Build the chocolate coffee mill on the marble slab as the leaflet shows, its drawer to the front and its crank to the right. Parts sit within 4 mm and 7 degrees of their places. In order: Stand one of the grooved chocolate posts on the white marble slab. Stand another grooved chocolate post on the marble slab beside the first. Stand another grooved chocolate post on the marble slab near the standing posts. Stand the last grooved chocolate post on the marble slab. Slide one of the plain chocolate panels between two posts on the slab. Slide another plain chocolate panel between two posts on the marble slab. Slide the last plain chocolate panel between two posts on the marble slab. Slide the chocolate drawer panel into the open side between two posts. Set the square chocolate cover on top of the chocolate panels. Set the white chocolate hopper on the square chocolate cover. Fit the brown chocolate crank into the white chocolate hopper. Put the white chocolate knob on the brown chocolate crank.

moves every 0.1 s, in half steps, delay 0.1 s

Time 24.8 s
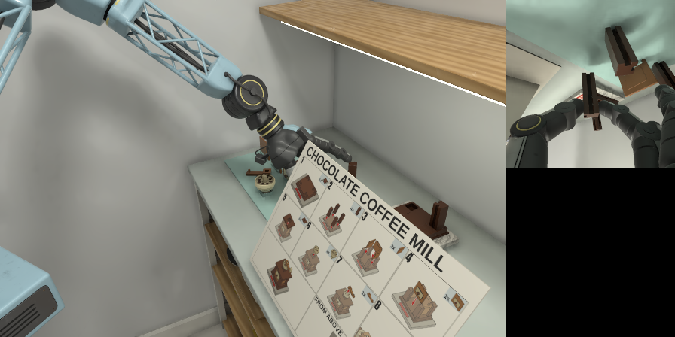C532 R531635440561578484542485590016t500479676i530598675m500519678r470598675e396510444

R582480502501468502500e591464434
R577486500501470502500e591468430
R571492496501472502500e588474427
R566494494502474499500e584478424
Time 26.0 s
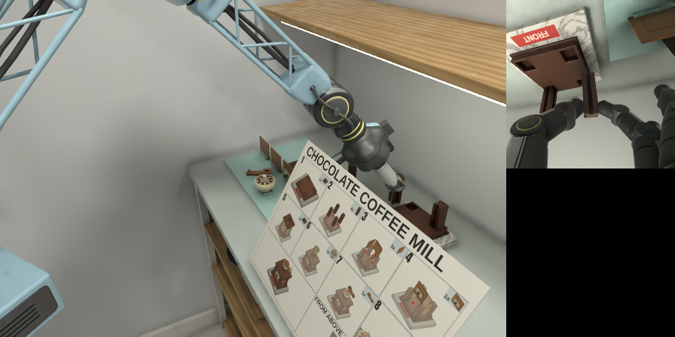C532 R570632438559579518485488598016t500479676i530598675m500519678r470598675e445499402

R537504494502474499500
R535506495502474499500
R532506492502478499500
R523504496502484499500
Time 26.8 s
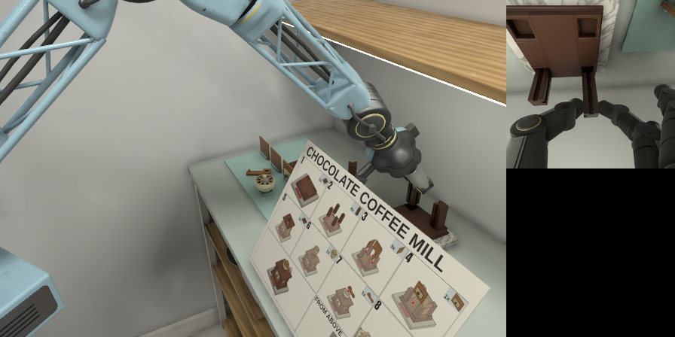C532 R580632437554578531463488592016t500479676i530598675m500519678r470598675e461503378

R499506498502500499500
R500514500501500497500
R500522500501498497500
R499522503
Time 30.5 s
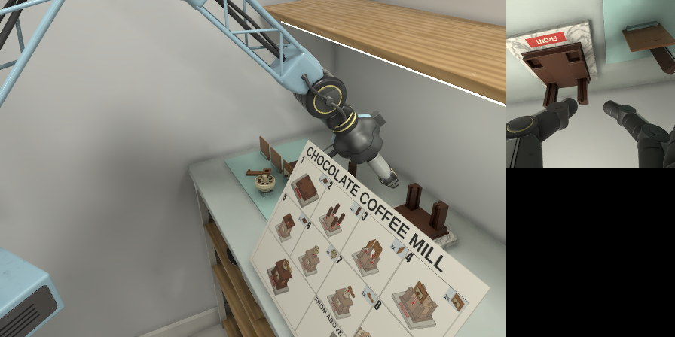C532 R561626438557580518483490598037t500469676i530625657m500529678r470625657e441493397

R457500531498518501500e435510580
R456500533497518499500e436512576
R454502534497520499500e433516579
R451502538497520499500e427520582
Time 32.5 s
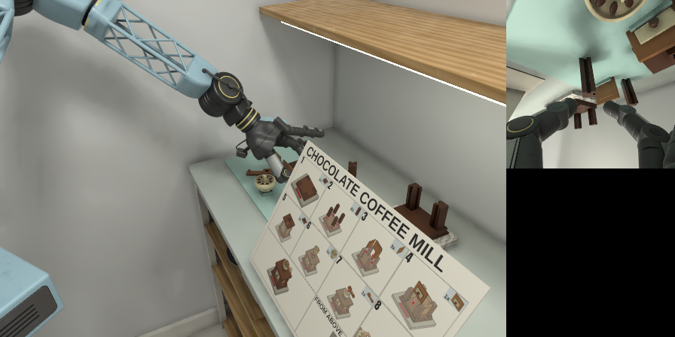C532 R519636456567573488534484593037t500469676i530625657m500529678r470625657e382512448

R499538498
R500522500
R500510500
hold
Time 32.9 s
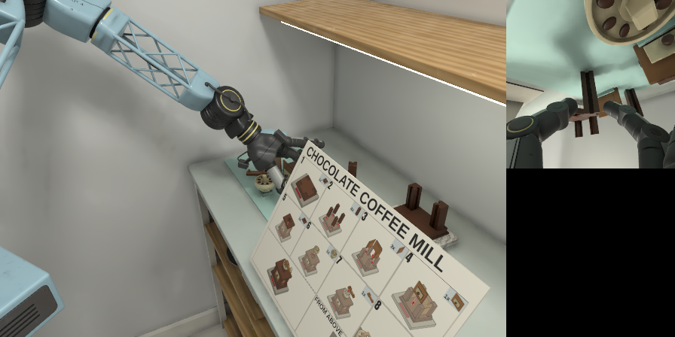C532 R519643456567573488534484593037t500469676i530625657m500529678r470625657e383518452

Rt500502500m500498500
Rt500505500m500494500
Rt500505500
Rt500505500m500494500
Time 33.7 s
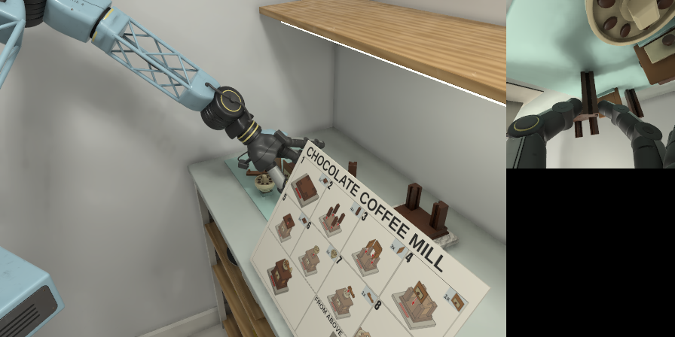C532 R519643456567573488534484593020t500476676i530625657m500520679r470625657e384518452

Rt500504498i500499501m500492496r500499501
Rt500509497i500495505m500485494r500495504
Rt500512496i500492507m500482493r500492507
Ri500492507r500493506
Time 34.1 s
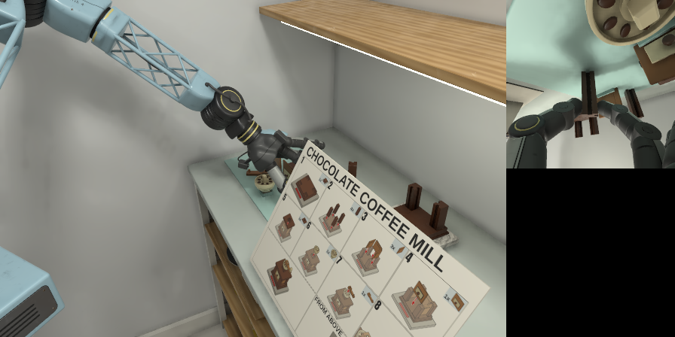C532 R519643456567573488534484593017t500477676i530622660m500518678r470621660e384518452

Rt500512496i500492506r500492506
Ri500492506r500491506
Ri500493505r500493505
R500496500i500493504r500492505
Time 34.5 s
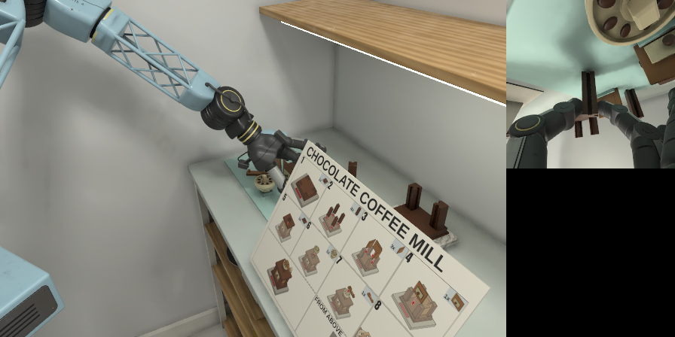C532 R519643456567573488534484593016t500478676i530612668m500518678r470611668e384518452

R500476500i500496502r500492505
R503456497498502501500i500496502
R518448481498512501500i500494503r500495502
R534456465498522501500i500493504
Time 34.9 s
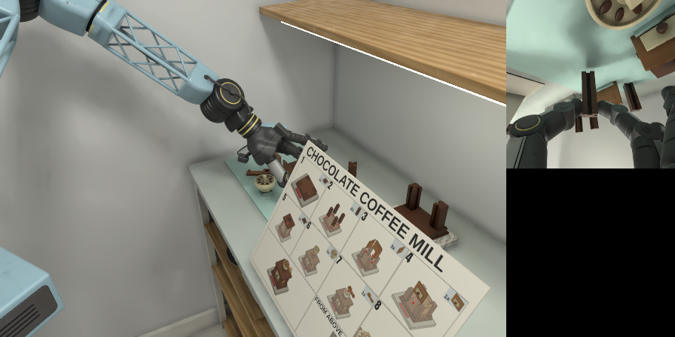C532 R520636454567573485537485592016t500478676i530604672m500518678r470602673e383514450

R549474449498530501500i500494503r500497502
R555490442496534502500i500495502r500495502
R558498440496536502500
R558498440496536502500i500497501r500498501
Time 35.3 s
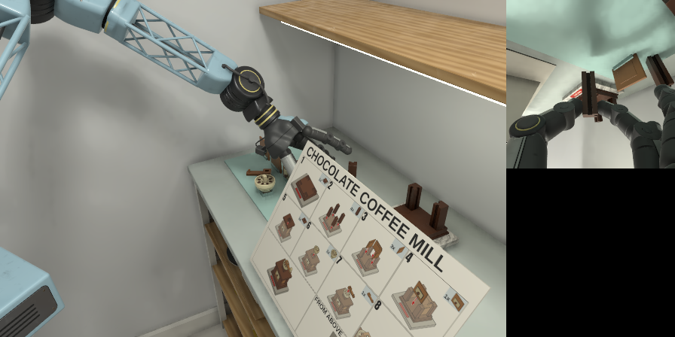C532 R529632444561573471555487583016t500478676i530597675m500518678r470597676e389516450

R558496438496536502500i500498501r500499500
R558498440496536502500
R558498440498534501500
R558498440498532501500
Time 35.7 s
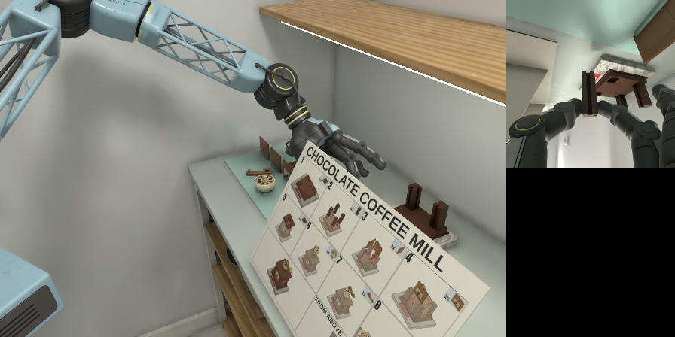C532 R541632431550573454575490566016t500478676i530595676m500518678r470595676e403525452

R557498441498530501500
R557500446498526501500
R557500447500522500500
R557500452500520500500e567538483
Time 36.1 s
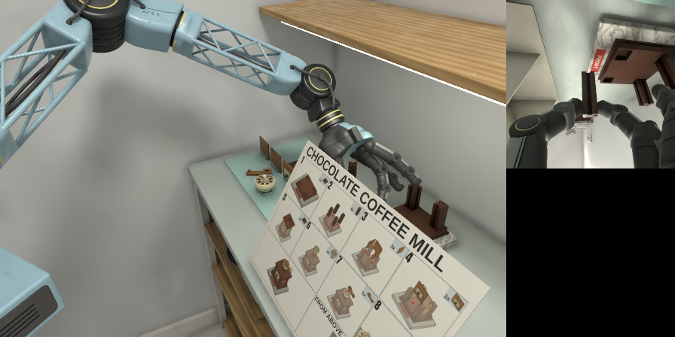C532 R553632419539573444587491549016t500478676i530595676m500518678r470595676e419532450

R558502469499516498500
R557502489499512498500
R553500500500508500500
R545502502500506500500
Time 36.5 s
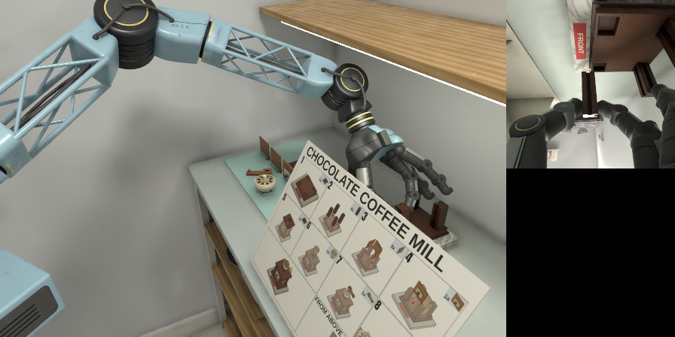C532 R565632413532573440592491538016t500478676i530595676m500518678r470595676e432541446

R525504502
R507500501
hold
hold
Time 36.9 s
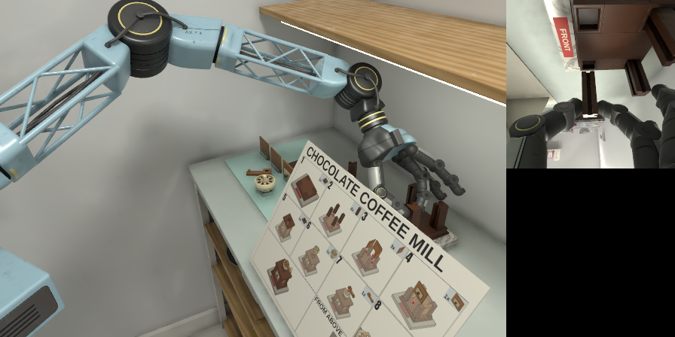C532 R569633413531573439593491537016t500478676i530595676m500518678r470595676e439545444

R503512501502498499500
R504524500503498501500
R504528498
R502522499
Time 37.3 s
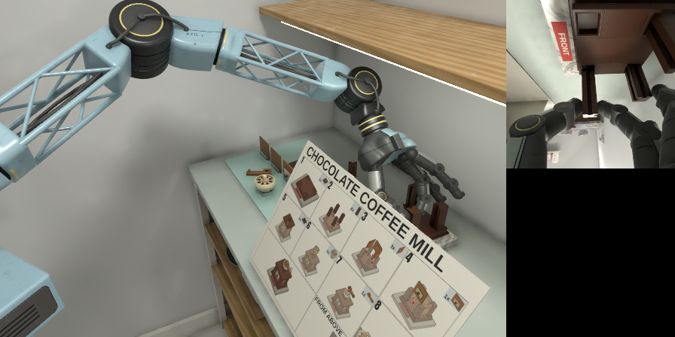C532 R570636413531574440592491537016t500478676i530595676m500518678r470595676e439545443

R500518500
R500522500
R501520497
hold
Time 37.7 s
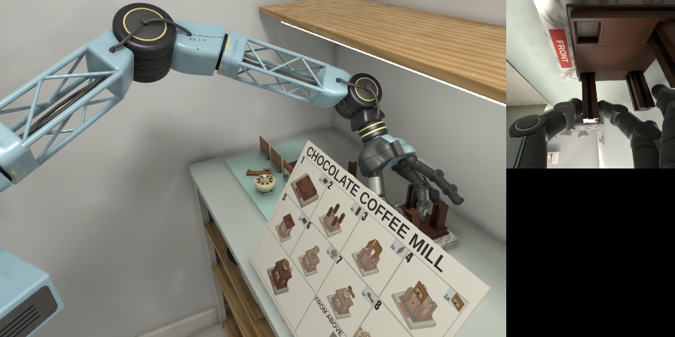C532 R570639414531574440592491537016t500478676i530595676m500517678r470595676e440547444

hold
hold
R500496500
R500488500
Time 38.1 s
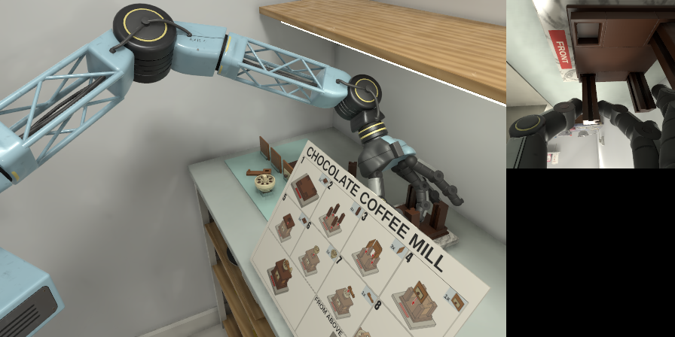C532 R570640413531574440592491537016t500478676i530595676m500517677r470595676e440548444

R500480500
R500478500
R500486500
hold
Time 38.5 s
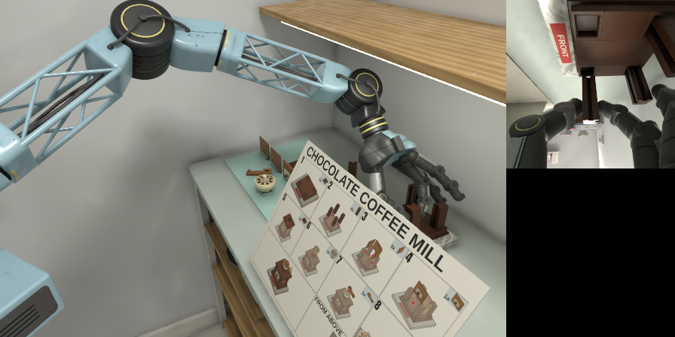C532 R570636413531574440592491537016t500478676i530595676m500517678r470595676e440546443

hold
R500500500497500497500
R498498501492498497500t500512495m500484494
R498500501489498496500
R498498501489498494500
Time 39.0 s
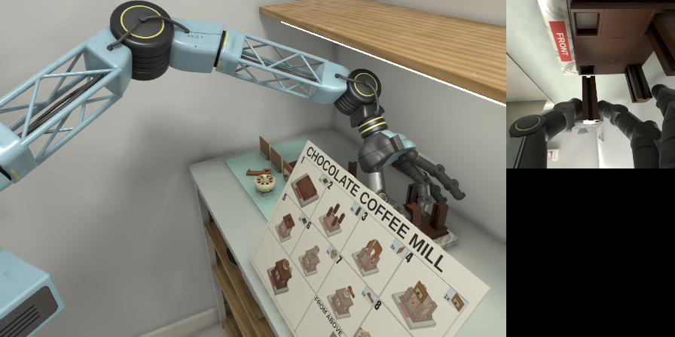C532 R570636413533572439592491538016t500478676i530595676m500517678r470595676e439547444

R499498498489498494500
R498498501489498496500
hold
hold
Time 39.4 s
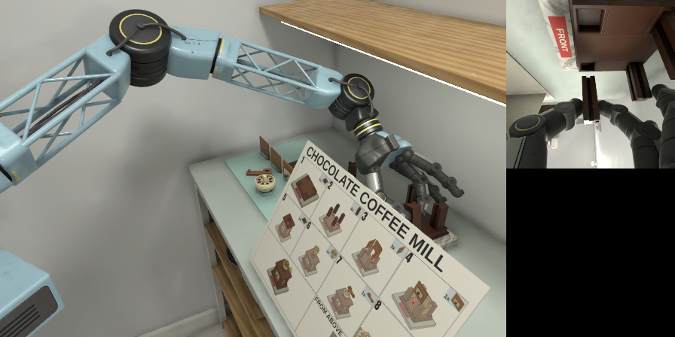C532 R570635413536566434591491540015t500479675i530595676m500518678r470595676e436551448

hold
hold
hold
R499500498
hold
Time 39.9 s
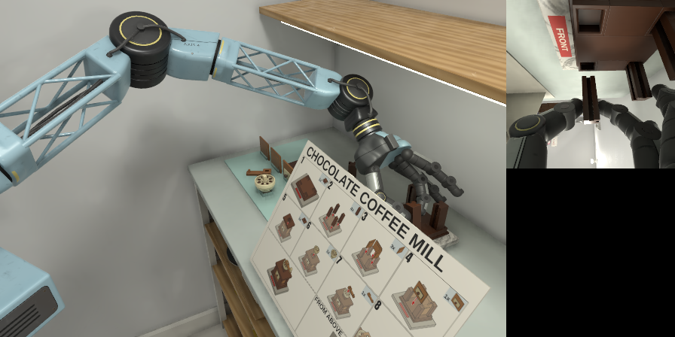C532 R570635413536565433591491540015t500479675i530595676m500518678r470595676e436551448

hold
hold
R499502498505500502500
R499502498511500504500
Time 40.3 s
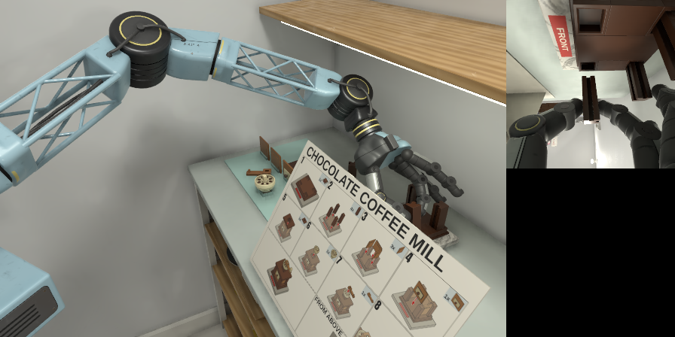C532 R570636413536566434591491540015t500479675i530595676m500518678r470595676e436551447

R500500496515502504500
R499500498517502503500
R499502498515500504500
R499500498513500505500
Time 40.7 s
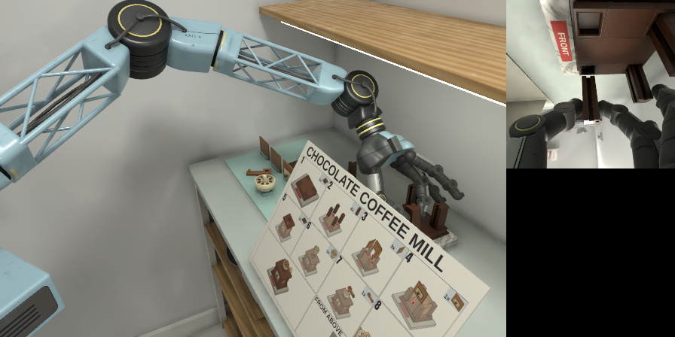C532 R570636413534573441592489539015t500479675i530595676m500518678r470595676e438546445

hold
hold
R499500503502500499500
hold
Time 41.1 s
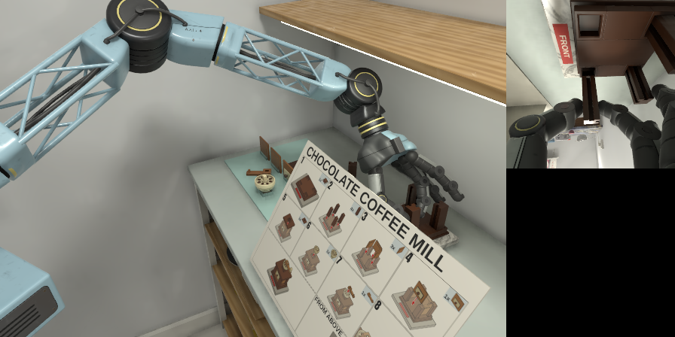C532 R570636413532576444592489538015t500479675i530595676m500518678r470595676e439542442

hold
R499510498503500501500
R499520498505500502500
R501522497
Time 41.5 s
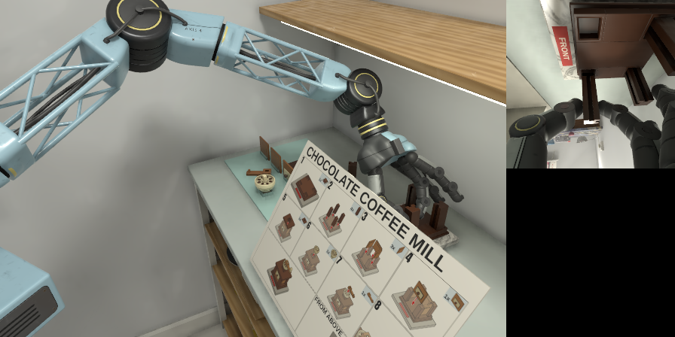C532 R570638413532578446592489538015t500479675i530595676m500518678r470595676e440541441

R500520500
R498520501
R499526498
hold
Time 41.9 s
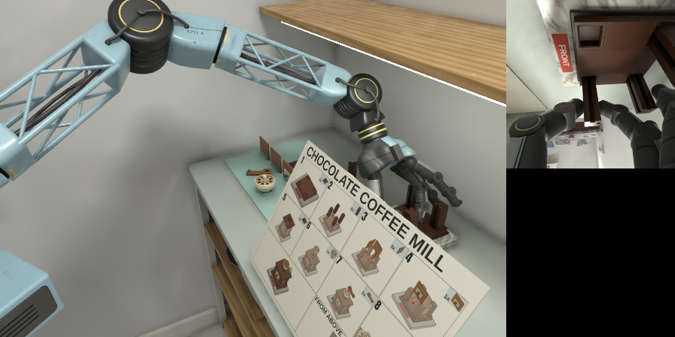C532 R569641413532578446592488538015t500480675i530595676m500518678r470595676e440542442

R501510497
Rt500509497
hold
R501502497
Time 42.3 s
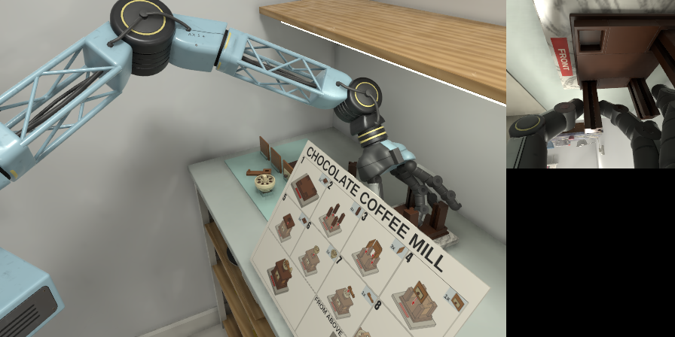C532 R570642413532578446592489538015t500480675i530595676m500519678r470595676e440543442

R501490497e495500504
R501480497e496494502
R499480498
hold
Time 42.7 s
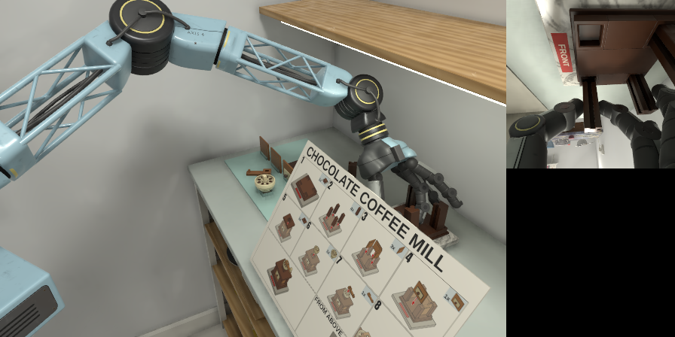C532 R570640413532578446592489538016t500479675i530595676m500518678r470595676e440543442

R500498500
hold
hold
hold
R500502500495500498500
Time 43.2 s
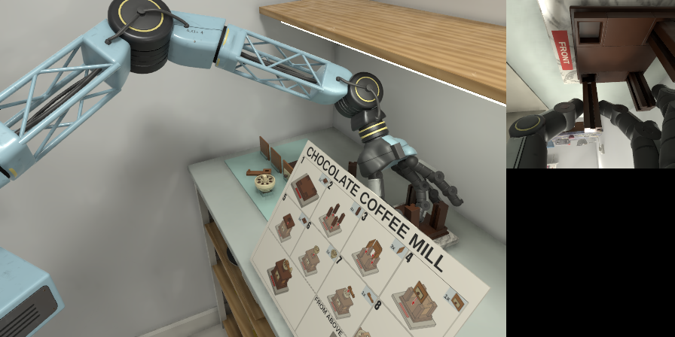C532 R570639413532578446592489538016t500479675i530595676m500518678r470595676e440542442

R500502500491500495500
R499504503489498496500
R498502501489498496500
R500508500491500495500
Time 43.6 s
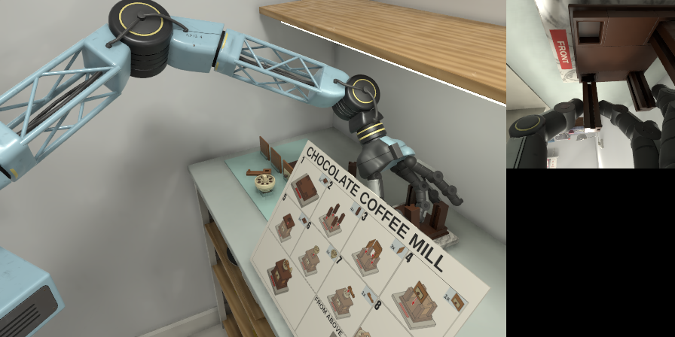C532 R570640413534575443591488539016t500479675i530595676m500518678r470595676e438545444

R500512500492500497500
R500516500495500498500
R500518500
R500516500
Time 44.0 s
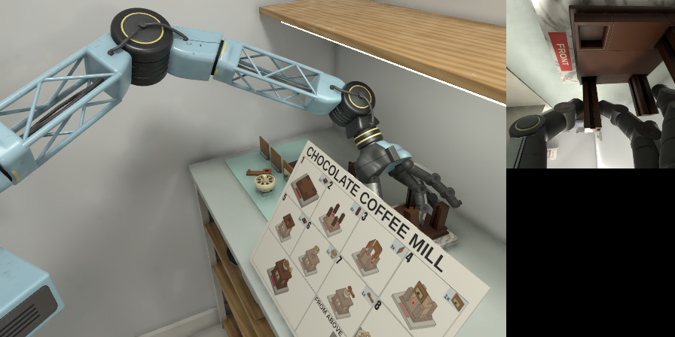C532 R570642413535571439591489539016t500479675i530595676m500518678r470595676e437550447

R499520498
hold
R499516498
hold
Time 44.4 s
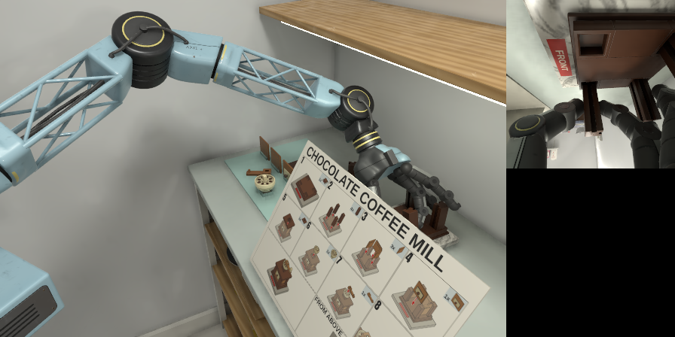C532 R570644413536571439591488539015t500480675i530595676m500519678r470595676e437552447

R500506500
R500504500
R500498500
R500490500
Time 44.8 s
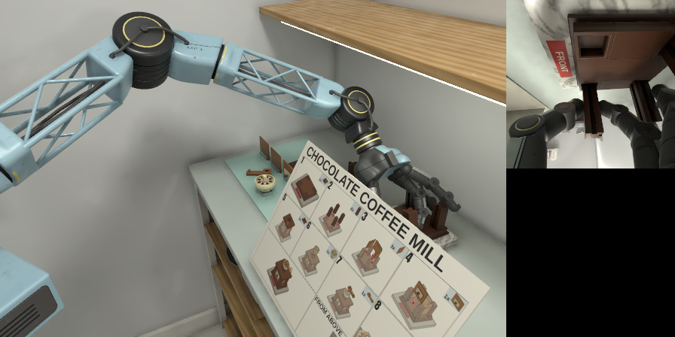C532 R570644413536571439591488539015t500480675i530595676m500519678r470595676e437552447

R500482500
R500478500
hold
R500496500
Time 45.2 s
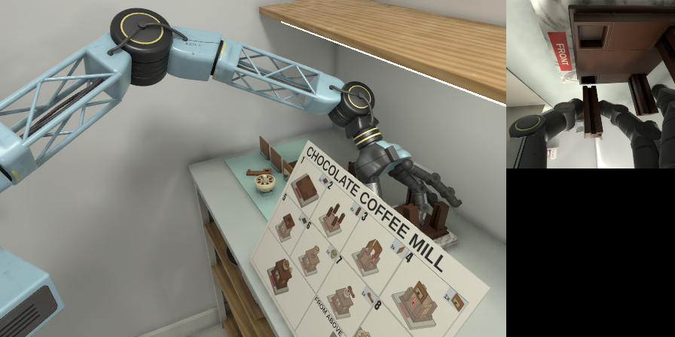C532 R570641413536571439591488539016t500479675i530595676m500518678r470595676e437550447

hold
hold
R498500501505500502500
R498502501511500504500
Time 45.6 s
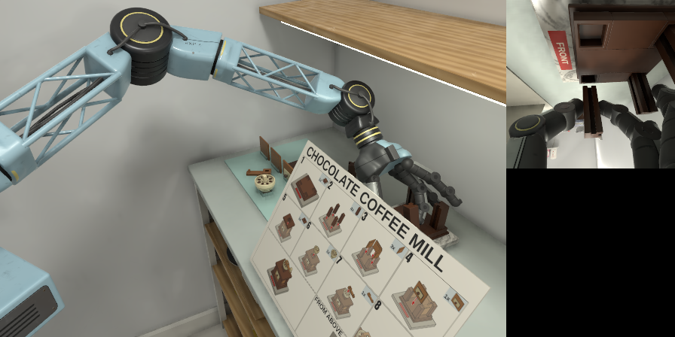C532 R570641413535571439591488539016t500479675i530595676m500518678r470595676e437550447

R499500498513500505500m500482493
R499502498515498504500
R498502501517498503500
R497500499515500504500
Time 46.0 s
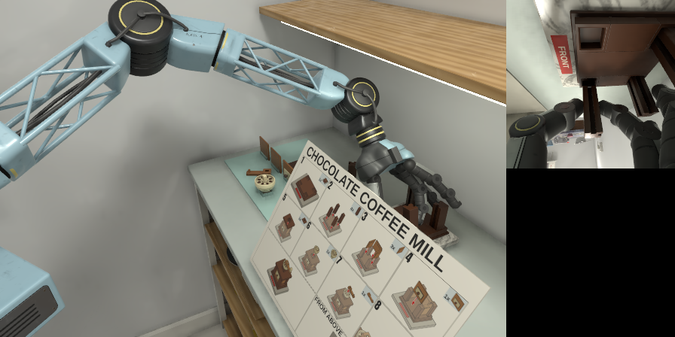C532 R569642413534577446591487539015t500479675i530595676m500518678r470595676e439544443

R500500500515500504500
R500502500516500506500
R498502501515498504500
R498502501512498503500
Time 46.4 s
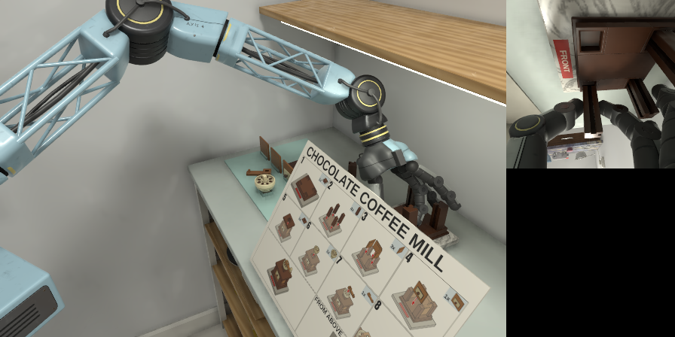C532 R569642414531584455592486538015t500479675i530595676m500518678r470595676e441537438

R498500501508500503500
hold
hold
hold
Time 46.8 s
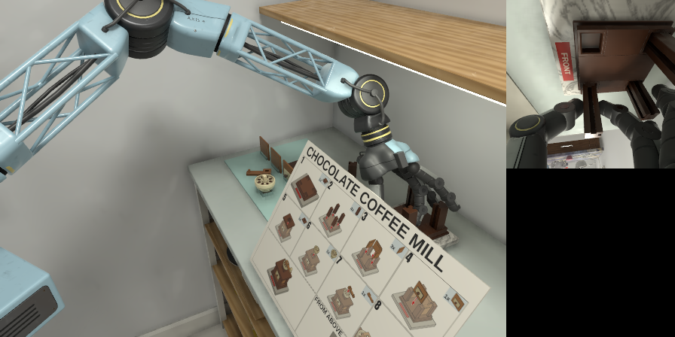C532 R569642414530586459592486537015t500479675i530595676m500518678r470595676e443533435

hold
R502500499502500499500
R502502499
R503504497
R501506497501502502500
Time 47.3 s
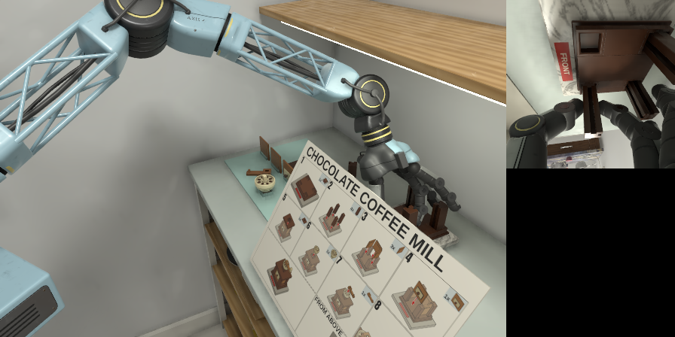C532 R569642414530586460592485537015t500479675i530595676m500518678r470595676e443533435

R501508497
R500510500
hold
R500504500
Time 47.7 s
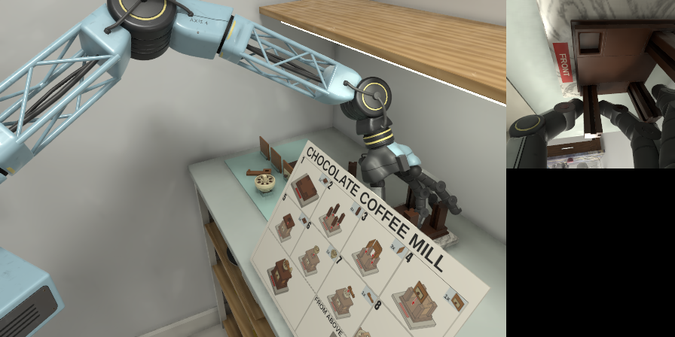C532 R569644413529587460592486536016t500479675i530595676m500518678r470595676e444534435

hold
hold
R500506500
R500512500
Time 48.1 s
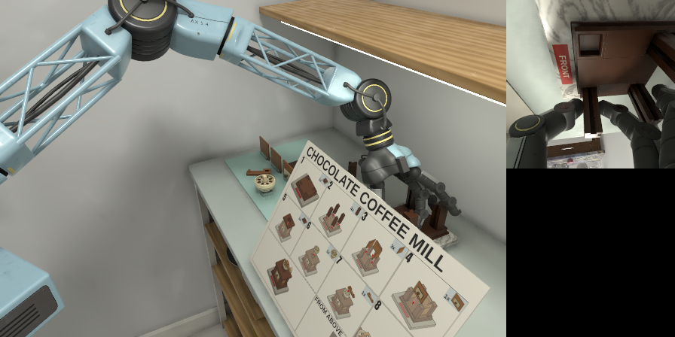C532 R569645413529587460592486536016t500479675i530595676m500518678r470595676e444534435

R500512500
hold
hold
hold
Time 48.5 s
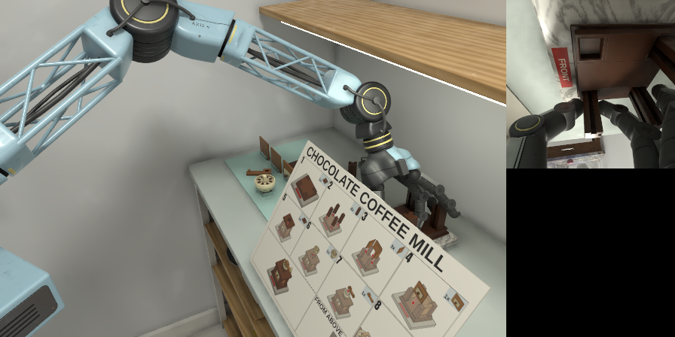C532 R569646413529587460592486536016t500479675i530595676m500518678r470595676e445535435

Rt500505499m500491497
Rt500499500m500499500
Rm500501500
Rt500499500
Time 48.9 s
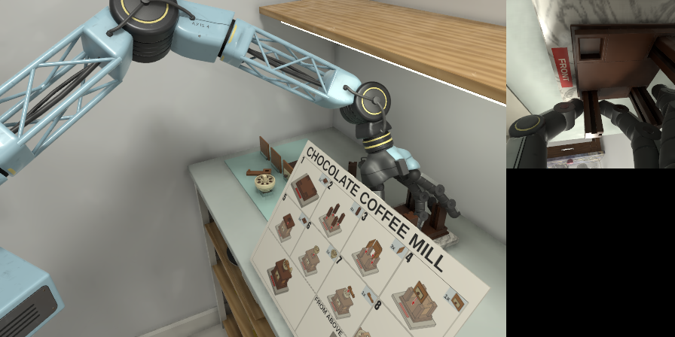C532 R569646413529587460592486536018t500478675i530595676m500520678r470595676e445535435

Rt500499500m500500499
Rt500499500m500500499
Rt500495500i500502499m500505500r500502499
Rt500492500i500515492m500509500r500514493
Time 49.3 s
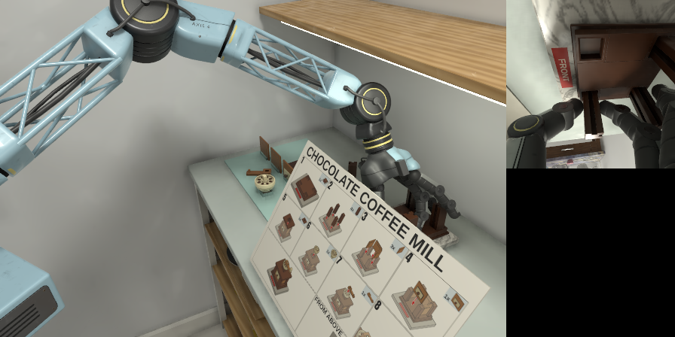C532 R569646413529587460592486536021t500477675i530595676m500521678r470595676e445536435

Ri500520489r500520489
Rt500496500i500521486m500503500r500516490
Ri500514490r500515489
Ri500510492r500511491
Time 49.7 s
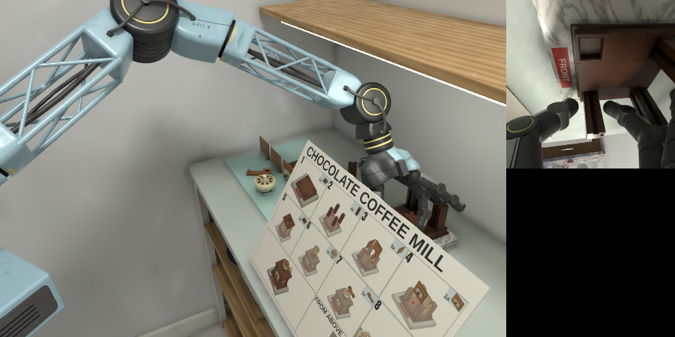C532 R569646413529587460592486536035t500470675i530616664m500529678r470614665e445536435

Rr500508494
Ri500502498r500504497
hold
Ri500501499
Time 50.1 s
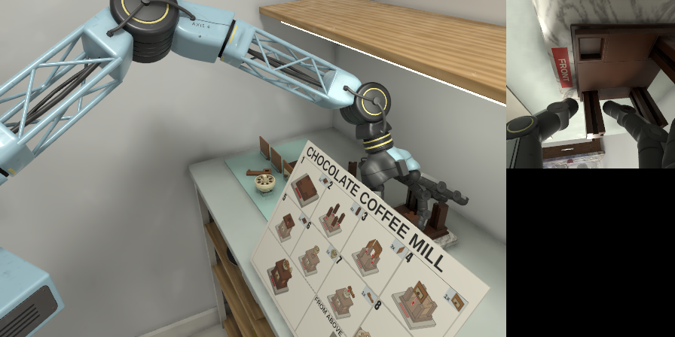C532 R569646413529587460592486536035t500470675i530623659m500528678r470624657e445536435

Ri500503497
R499490503497500497500r500500499
R497472508489502496500
R493460514484502494500i500504496r500501499
R493460519479502492500
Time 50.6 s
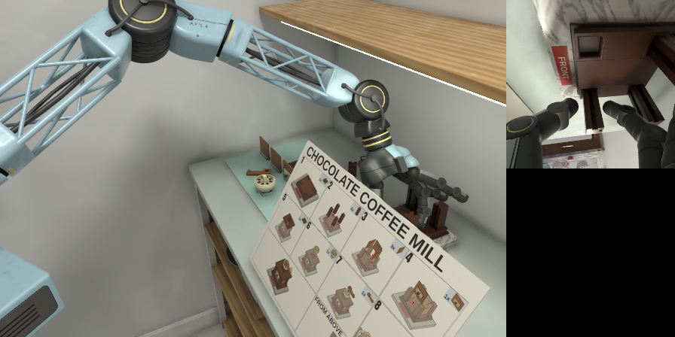C532 R569644414530585457592486536035t500470675i530622660m500528678r470623657e443536437

R490466522476502491500
R491470528476500491500
R490476531483490492500i500503497e457530541
R488486532491478495500e453498528
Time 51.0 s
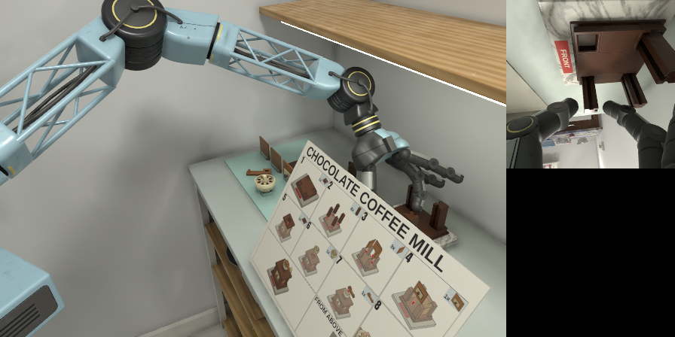C532 R568635419536575444591486539035t500470675i530622659m500528678r470625657e433543447

R487492534495468498500i500504496
R488492536497464499500
R488494536499464498500
R489494534502464499500
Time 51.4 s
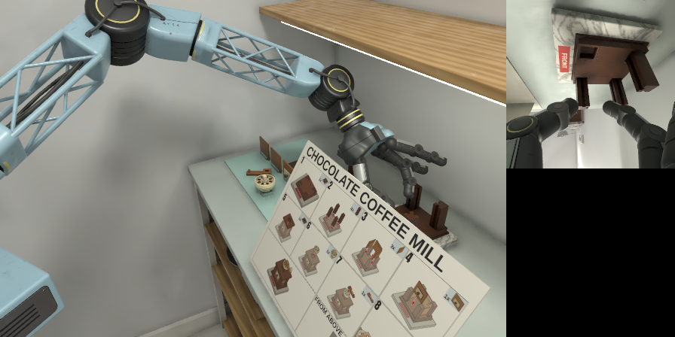C532 R565634427549572451580486559035t500470675i530621660m500528678r470625657e424536449

R489496534502464499500
R491494533500464500500
R490494535500464500500
R490494535500464500500
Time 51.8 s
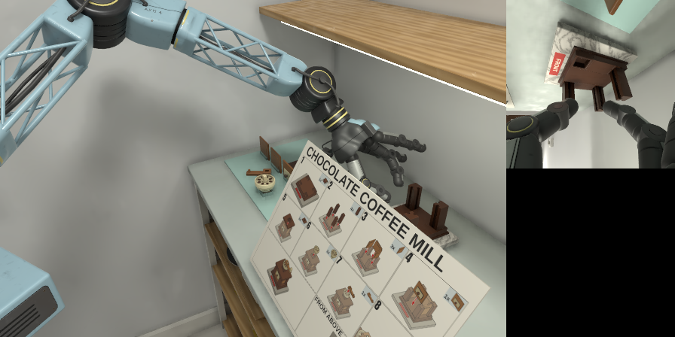C532 R564633433559572464564485576035t500470675i530621660m500528678r470625657e420529447

R491494533500464500500
R491492533502464499500
R492490530502464499500
R493488527501464497500
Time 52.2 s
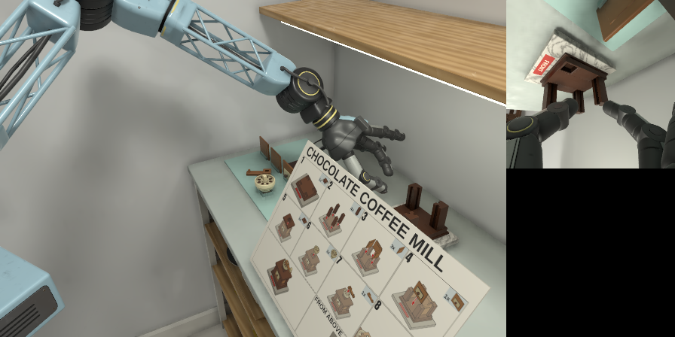C532 R562631441567572481542485590035t500470675i530621660m500528678r470625657e418519442

R494488525501464497500
R495486522501464497500
R497482521501464497500
R497482521501466497500
